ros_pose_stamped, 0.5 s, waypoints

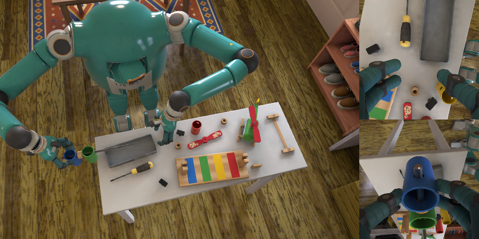R 439 -282 215, 1 38 -93, -100 3 0, 36, tips 0 -27 145, 12 26 146, -12 26 146. L 425 75 217, 6 -32 -95, -98 -17 0, 46, tips 0 32 145, 12 -31 147, -12 -31 147. Base. Camera 853 -1 1238, -42 15 -90, 23 97 6
right_pose: {position: {x: 0.4394, y: -0.2820, z: 0.2153}, orientation: {x: -0.685, y: 0.703, z: 0.132, w: 0.139}}
right_gripper: {position: 0.0360}
right_thumb: {thumb_x: 0.0000, thumb_y: -0.0268, thumb_z: 0.1452}
right_index: {index_x: 0.0115, index_y: 0.0263, index_z: 0.1460}
right_middle: {middle_x: -0.0115, middle_y: 0.0262, middle_z: 0.1461}
left_pose: {position: {x: 0.4253, y: 0.0747, z: 0.2173}, orientation: {x: 0.756, y: -0.634, z: 0.127, w: 0.103}}
left_gripper: {position: 0.0456}
left_thumb: {thumb_x: 0.0000, thumb_y: 0.0318, thumb_z: 0.1451}
left_index: {index_x: 0.0115, index_y: -0.0309, index_z: 0.1466}
left_middle: {middle_x: -0.0115, middle_y: -0.0309, middle_z: 0.1465}
base: {forward: 0.0000, left: 0.0000, turn_left: 0.000}

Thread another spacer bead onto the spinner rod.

right_pose: {position: {x: 0.4400, y: -0.2816, z: 0.2157}, orientation: {x: -0.684, y: 0.705, z: 0.127, w: 0.141}}
right_gripper: {position: 0.0213}
right_thumb: {thumb_x: 0.0000, thumb_y: 0.0078, thumb_z: 0.1293}
right_index: {index_x: 0.0115, index_y: 0.0010, index_z: 0.1377}
right_middle: {middle_x: -0.0115, middle_y: -0.0011, middle_z: 0.1358}
left_pose: {position: {x: 0.4196, y: 0.1377, z: 0.1073}, orientation: {x: 0.782, y: -0.612, z: 0.098, w: 0.067}}
left_gripper: {position: 0.0457}
left_thumb: {thumb_x: 0.0000, thumb_y: 0.0321, thumb_z: 0.1452}
left_index: {index_x: 0.0115, index_y: -0.0313, index_z: 0.1462}
left_middle: {middle_x: -0.0115, middle_y: -0.0311, middle_z: 0.1461}
base: {forward: 0.0000, left: 0.0003, turn_left: 0.000}
